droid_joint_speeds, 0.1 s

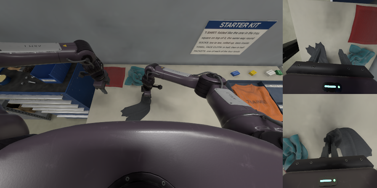R joints 59 16 -88 71 -73 -26 53, 467 -43 113, 1 -1 -100, -100 5 -1, 7. L joints 105 48 -124 109 -66 2 55, 442 234 266, 0 0 -100, 100 -5 0, 60. Torso joints 944. Base. Head 0 63. Camera 121 2 814, 45 0 -89, 0 -100 0

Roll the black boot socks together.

[0.06, 0.36, 0.04, 1.09, -0.20, -0.54, 0.65, 1.00, 0.00, 0.00, 0.00, -0.01, 0.00, 0.00, -0.01, 0.46, 0.000, 0.000, 0.000, 0.00, 0.00, 0.00]
